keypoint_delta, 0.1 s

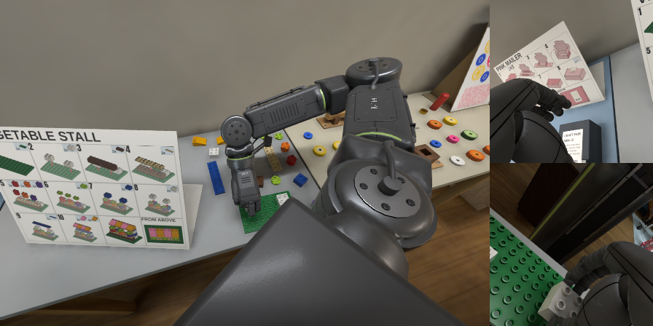R 16 468 232, 0 100 0, 24 0 -97, 26, tips 13 18 104, 20 57 105, 5 57 105, -9 35 47, -18 35 43. L -542 203 -13, 0 100 0, 72 0 -69, 81, tips 13 10 103, 18 -89 104, 3 -90 105, -11 -90 102, -24 -88 86. Base. Head -46 52. Camera 520, 0 79 62, 100 0 0

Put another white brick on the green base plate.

R501505502504501485497501514t502524493i498488496m500488495r500500500l500500500 L500500500500500500500500500
